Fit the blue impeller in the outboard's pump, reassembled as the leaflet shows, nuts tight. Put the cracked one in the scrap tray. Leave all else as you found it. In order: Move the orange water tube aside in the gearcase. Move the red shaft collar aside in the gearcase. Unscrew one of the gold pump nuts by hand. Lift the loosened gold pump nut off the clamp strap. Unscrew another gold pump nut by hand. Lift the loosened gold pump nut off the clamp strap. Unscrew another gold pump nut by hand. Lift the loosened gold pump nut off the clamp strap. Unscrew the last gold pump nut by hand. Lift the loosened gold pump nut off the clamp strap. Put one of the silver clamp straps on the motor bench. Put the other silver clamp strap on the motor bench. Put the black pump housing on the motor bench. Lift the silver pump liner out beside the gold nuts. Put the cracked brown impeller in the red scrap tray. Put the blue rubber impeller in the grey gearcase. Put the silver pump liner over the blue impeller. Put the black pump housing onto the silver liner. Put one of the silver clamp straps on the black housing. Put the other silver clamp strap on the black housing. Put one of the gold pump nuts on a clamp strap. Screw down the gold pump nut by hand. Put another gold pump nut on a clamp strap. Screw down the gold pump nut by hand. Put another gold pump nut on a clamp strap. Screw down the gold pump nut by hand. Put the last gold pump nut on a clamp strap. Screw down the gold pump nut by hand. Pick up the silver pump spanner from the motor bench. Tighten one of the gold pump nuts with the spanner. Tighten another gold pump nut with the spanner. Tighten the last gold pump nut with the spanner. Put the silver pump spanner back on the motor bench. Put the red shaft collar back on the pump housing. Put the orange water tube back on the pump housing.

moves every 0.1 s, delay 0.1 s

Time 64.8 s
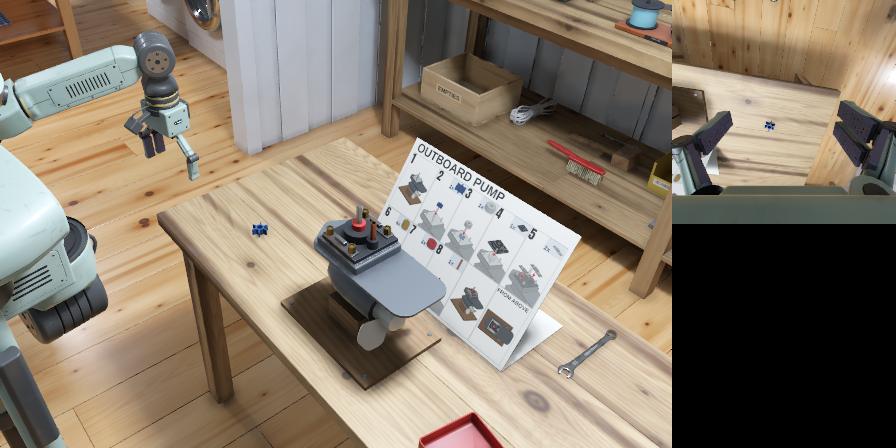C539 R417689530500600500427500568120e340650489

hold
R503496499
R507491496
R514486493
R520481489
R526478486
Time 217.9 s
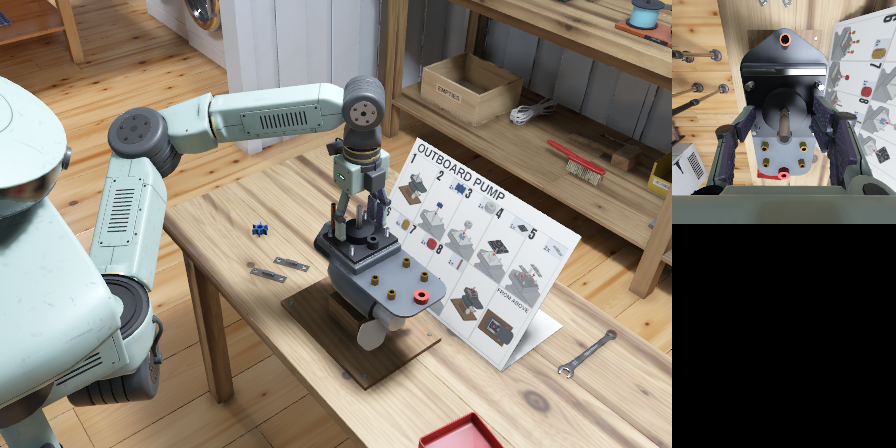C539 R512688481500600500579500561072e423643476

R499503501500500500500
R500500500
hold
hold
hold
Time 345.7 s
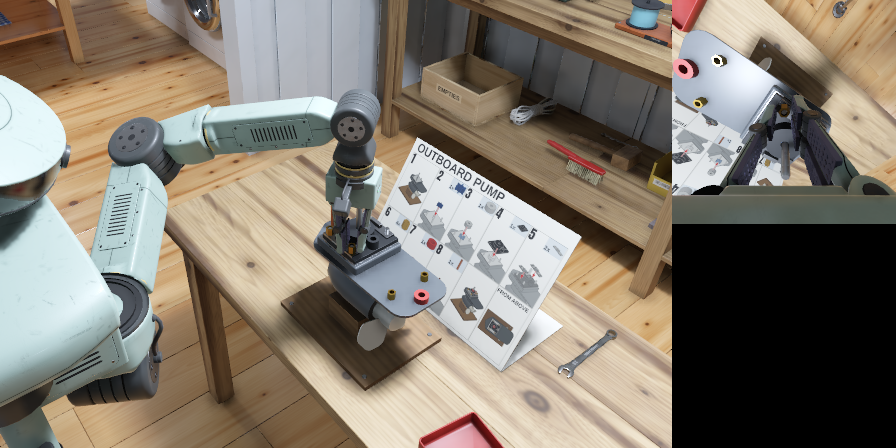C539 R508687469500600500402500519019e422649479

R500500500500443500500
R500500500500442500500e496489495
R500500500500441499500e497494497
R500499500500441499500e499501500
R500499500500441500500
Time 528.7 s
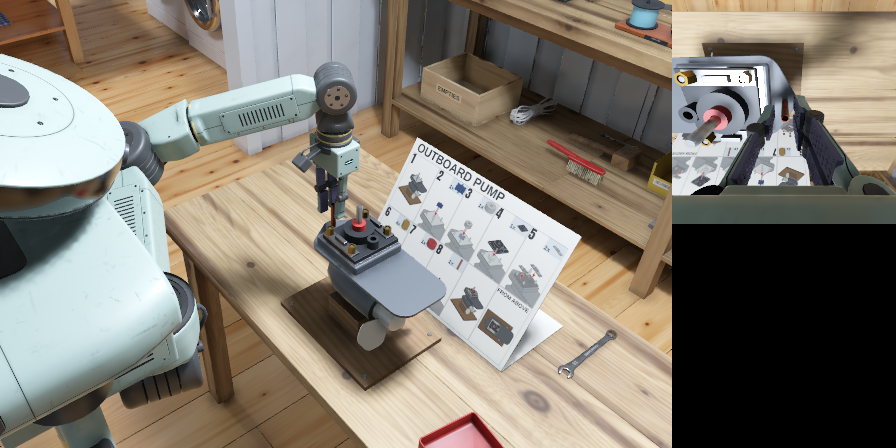C539 R500689496500600500439500579023e415650477

hold
hold
hold
hold
hold
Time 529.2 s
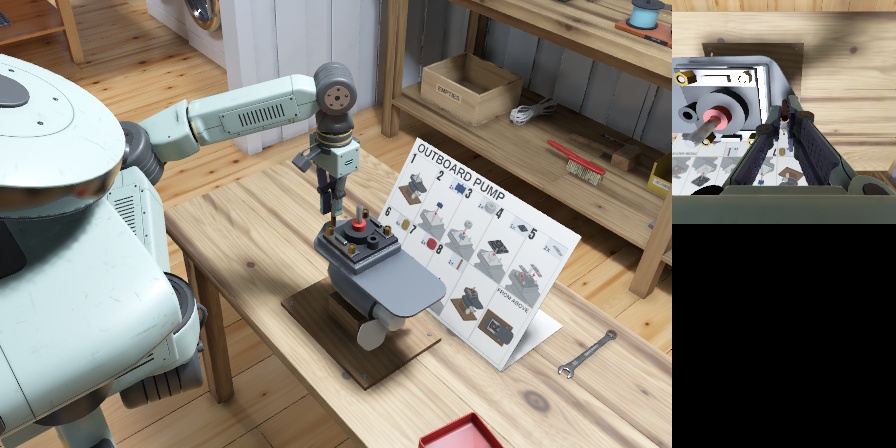C539 R500689496500600500439500579007e415650477

hold
R500489499
R499478497
R498469487
R497466477
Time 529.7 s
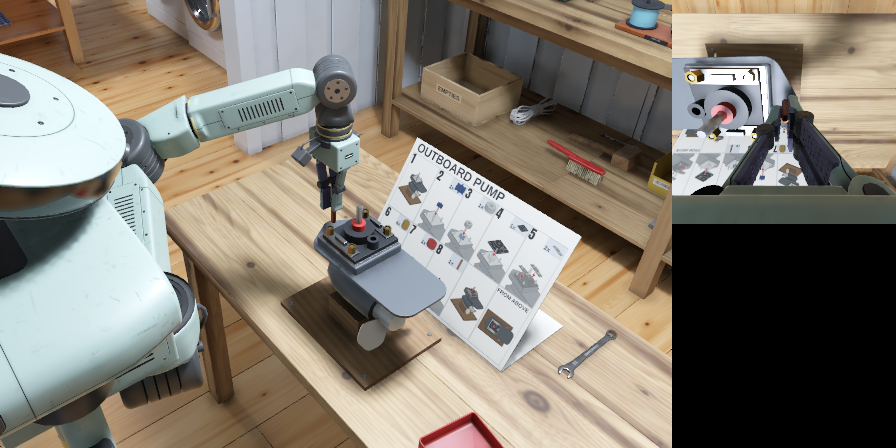C539 R500684496500600500439500579006e415647476

R502467466
R510472458
R523483462e520482496
R532494472e528486499
R536505483
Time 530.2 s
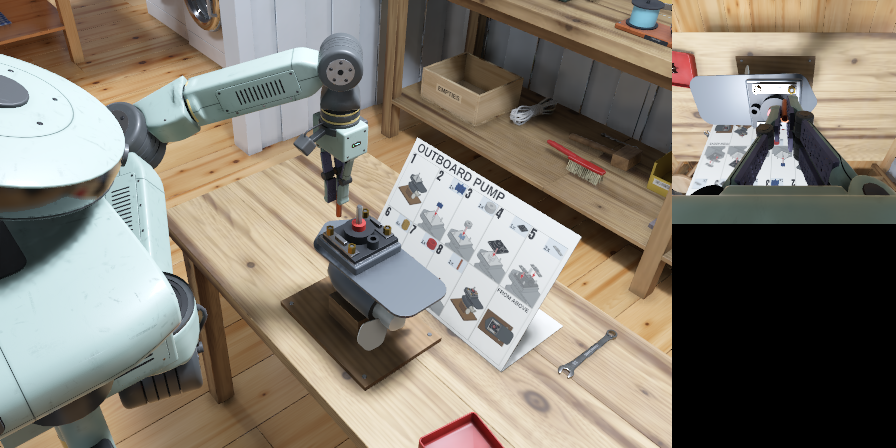C539 R503669480500600501439499579006e419637473

R533513491
R521516497
R509515499
R502508500
hold
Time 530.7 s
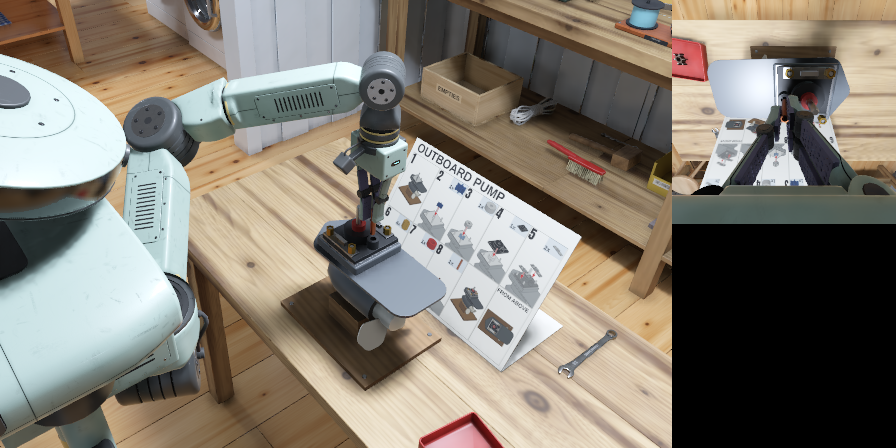C539 R518674473499600500439500579006e431637475

hold
R500501500
hold
R500500500
hold
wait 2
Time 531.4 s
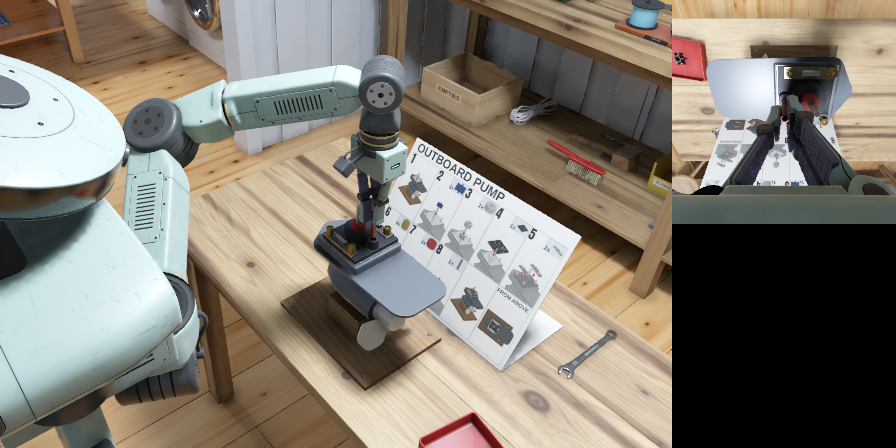C539 R518675473500600500439500579006e431638475

R500501501
R500502501
R500504500
R500505500
R500506500
R499506500
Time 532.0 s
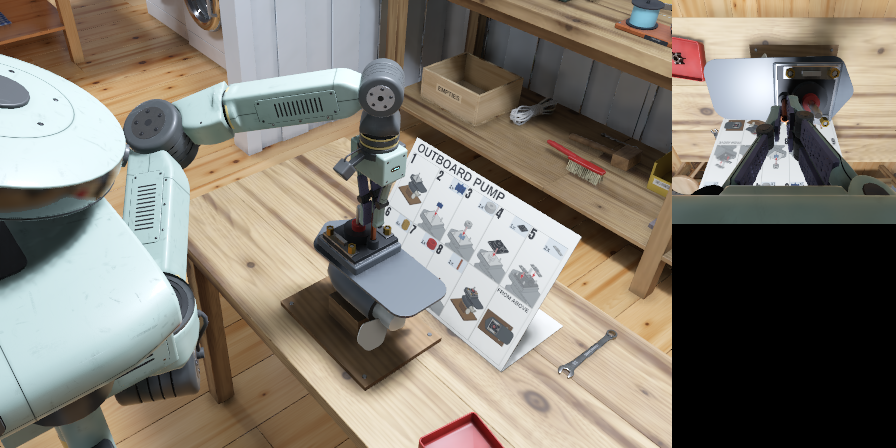C539 R518677474500600500439500579006e431639475

R499506500
R500505500
R500505500
R500506500
R500506500
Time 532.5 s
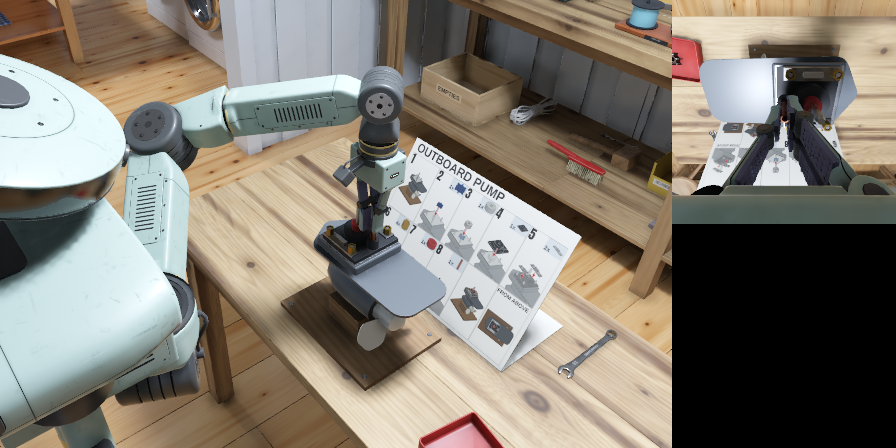C539 R518680473500600500439500579006e430640476

hold
hold
hold
R500500500500500500517
hold
hold
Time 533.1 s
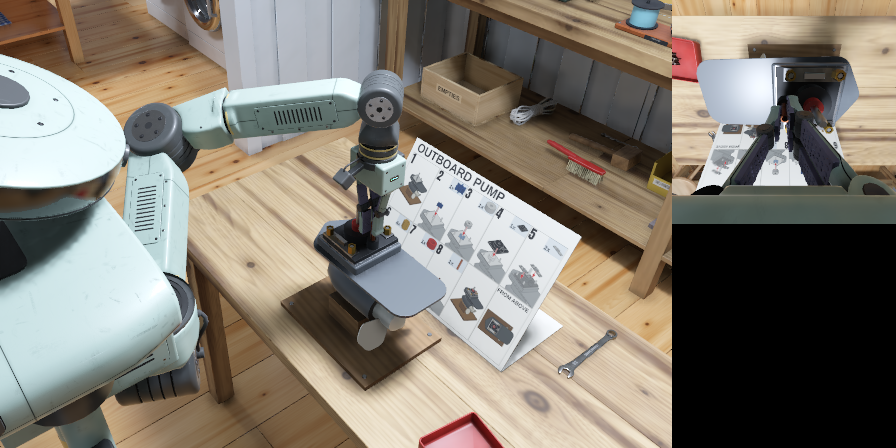C539 R518681473500600500439500579007e430641476

hold
hold
hold
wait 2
R500491500
R500481500
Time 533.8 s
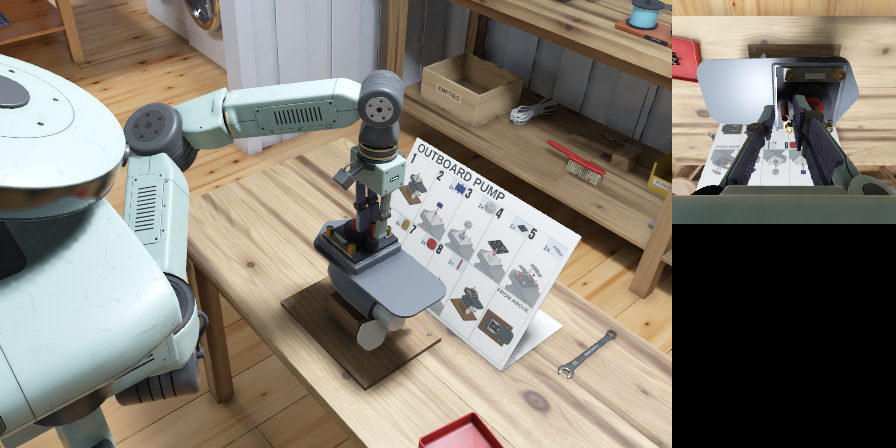C539 R518681473500600500439500579023e430641476

R500473500e503486494
R499470499500500500540e502484492
R493470495500500500540
R484472489500500500540
R473476481500500500540
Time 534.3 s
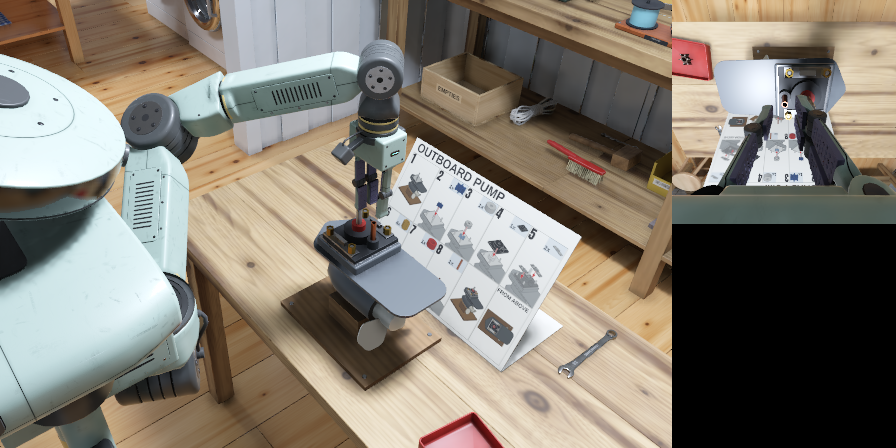C539 R517667473500600500439500579031e431634473

R463481475500500500540
R457488471500500500540
R457494471500500501533e469512499
R463500475e476515502
R470504480e478511499
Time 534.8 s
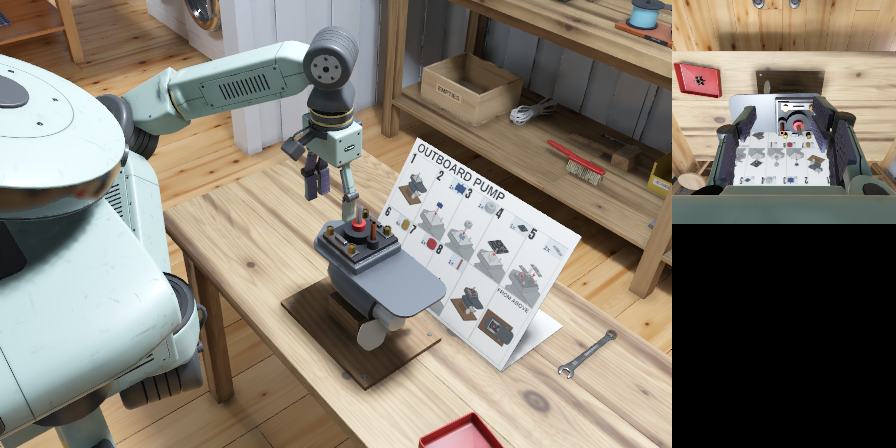C539 R500658461501600501439500579070e415634469

R479505486
R488506492
R495505497
hold
hold
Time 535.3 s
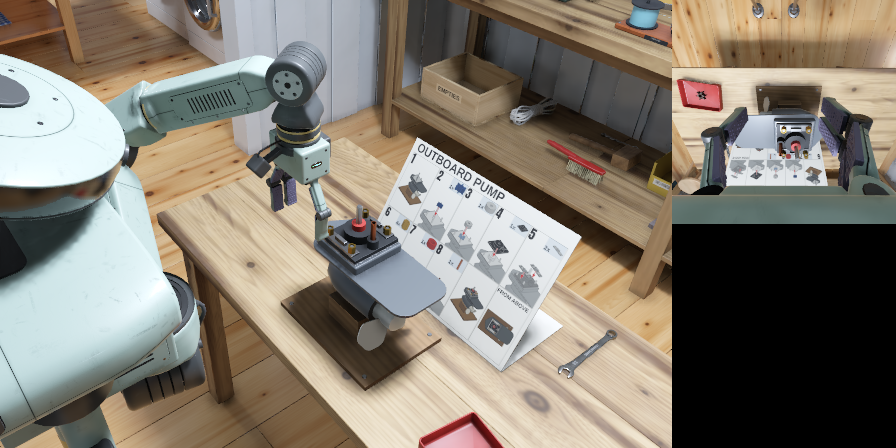C539 R488660452500600501439500579090e407638469

R500500499
hold
R500500500
hold
hold
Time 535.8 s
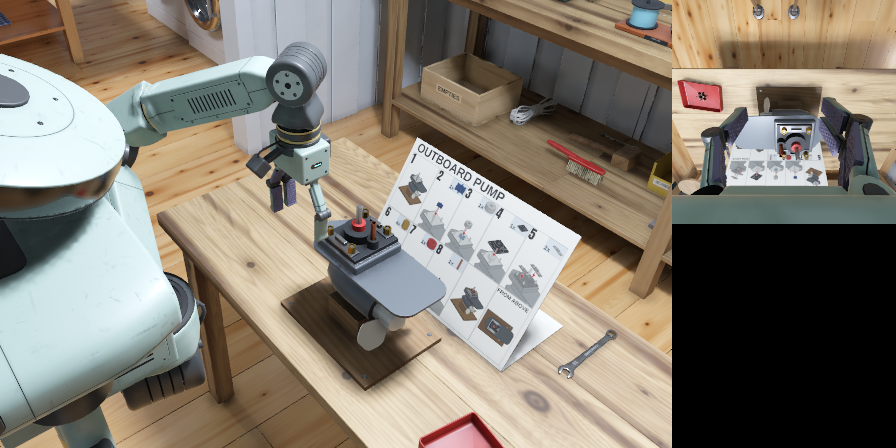C539 R488661452500600500439500579090e408637469

hold
hold
hold
hold
hold
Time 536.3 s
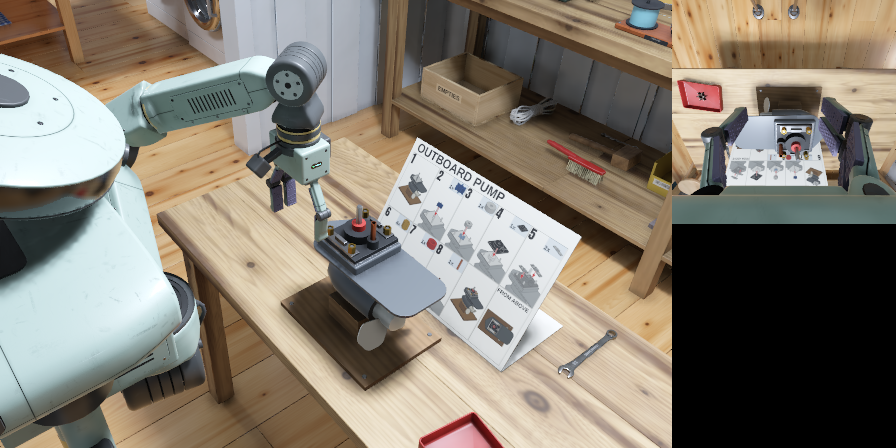C539 R488661452500600500439500579090e408637469

done
